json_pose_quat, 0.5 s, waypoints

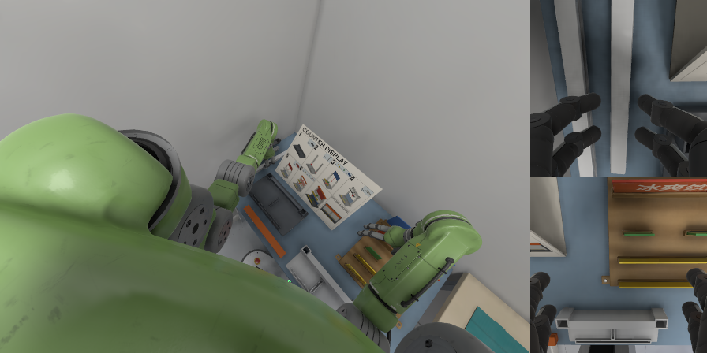R 363 -274 198, 1 1 -100, -37 -93 -1, 126, tips 18 -74 147, 18 74 147, -18 74 147, -18 -74 147. L 567 303 42, 3 6 -100, -43 -90 -6, 34, tips 18 25 146, 18 -25 147, -18 -25 146, -18 25 147. Base. Camera 92 33 846, 43 24 -87, 49 -87 0
{"right": {"position": [0.363, -0.274, 0.198], "rotation": [0.004, -0.982, 0.188, -0.006], "gripper": 0.126, "thumb": [0.018, -0.074, 0.147], "index": [0.018, 0.074, 0.147], "middle": [-0.018, 0.074, 0.147], "ring": [-0.018, -0.074, 0.147]}, "left": {"position": [0.567, 0.303, 0.042], "rotation": [0.031, -0.975, 0.222, -0.007], "gripper": 0.034, "thumb": [0.018, 0.025, 0.146], "index": [0.018, -0.025, 0.147], "middle": [-0.018, -0.025, 0.146], "ring": [-0.018, 0.025, 0.147]}, "base": [0.000, 0.000, 0.000]}

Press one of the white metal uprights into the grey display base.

{"right": {"position": [0.362, -0.275, 0.199]}, "left": {"position": [0.547, 0.311, 0.013], "rotation": [0.027, -0.974, 0.224, -0.006], "thumb": [0.018, 0.025, 0.147], "middle": [-0.018, -0.026, 0.147]}}
